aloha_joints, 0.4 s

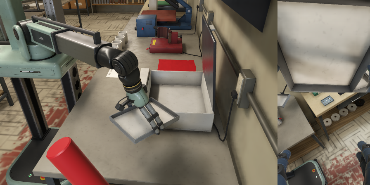R joints -1 113 112 38 -98 43, 578 -7 414, 16 61 -77, 88 -45 -17, 126, tips 0 -75 146, 12 74 147, -12 74 147. L joints 52 92 244 -15 -90 -8, 415 739 180, -18 19 -97, -72 -69 0, 126, tips 0 87 138, 12 -88 137, -12 -87 138. Torso joints 661. Camera 1054 824 692, -84 -13 -53, -13 99 -3
[0.909, 1.609, 0.244, -0.257, -1.569, -0.146, 1.00, 0.000, 0.087, 0.138, 0.012, -0.088, 0.137, -0.012, -0.087, 0.138, -0.025, 1.979, 0.112, 0.664, -1.715, 0.743, 1.00, 0.000, -0.075, 0.146, 0.012, 0.074, 0.147, -0.012, 0.074, 0.147, 0.661]

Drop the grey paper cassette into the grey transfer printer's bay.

[1.095, 1.623, 0.206, -0.215, -1.480, -0.575, 1.00, 0.000, 0.061, 0.148, 0.012, -0.067, 0.146, -0.012, -0.066, 0.147, -0.025, 1.979, 0.112, 0.664, -1.715, 0.743, 1.00, 0.000, -0.075, 0.146, 0.012, 0.074, 0.147, -0.012, 0.074, 0.147, 0.661]
